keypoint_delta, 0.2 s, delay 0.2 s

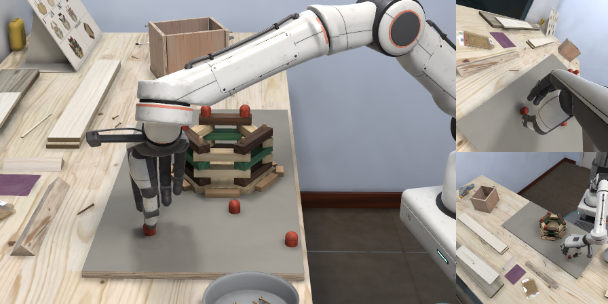R -152 670 1220, 0 100 1, -23 -1 97, 40, tips 21 36 176, 30 98 178, 5 97 178, -18 98 173, -39 100 155. Base. Camera 736, 0 42 91, 100 1 0

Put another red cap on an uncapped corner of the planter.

R500500502500501499500501499t500500500i500500500m500500500r500500500l500500500 B500500500
